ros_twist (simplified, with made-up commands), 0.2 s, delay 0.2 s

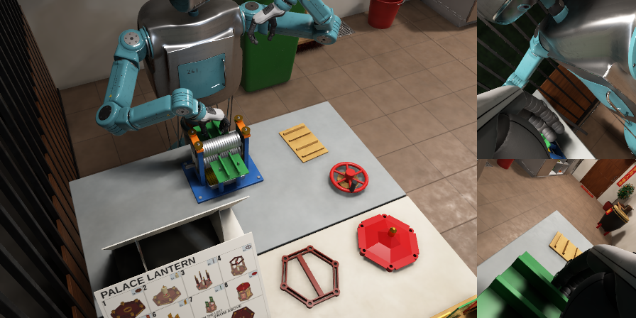R 459 -76 166, -2 0 -100, -1 100 0, 39, tips 16 19 124, 21 72 125, 4 73 125. L 285 192 372, 0 0 -100, 18 98 0, 38, tips 15 -20 124, 21 -74 125, 4 -73 125. Base. Camera 1447 -412 1246, -59 26 -76, 40 91 0

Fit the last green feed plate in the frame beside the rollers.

right_twist: {linear: {x: 0.000, y: 0.000, z: -0.017}, angular: {x: 0.00, y: 0.00, z: 0.00}}
right_gripper: {position: 0.023}
right_thumb: {thumb_x: -0.005, thumb_y: 0.000, thumb_z: 0.000}
right_index: {index_x: 0.000, index_y: 0.000, index_z: 0.000}
right_middle: {middle_x: 0.003, middle_y: 0.005, middle_z: 0.000}
left_twist: {linear: {x: 0.000, y: 0.000, z: 0.000}, angular: {x: 0.00, y: 0.00, z: 0.00}}
left_gripper: {position: 0.038}
left_thumb: {thumb_x: 0.000, thumb_y: 0.000, thumb_z: 0.000}
left_index: {index_x: 0.000, index_y: 0.000, index_z: 0.000}
left_middle: {middle_x: 0.000, middle_y: 0.000, middle_z: 0.000}
cmd_vel: {linear: {x: 0.000, y: 0.000}, angular: {z: 0.00}}
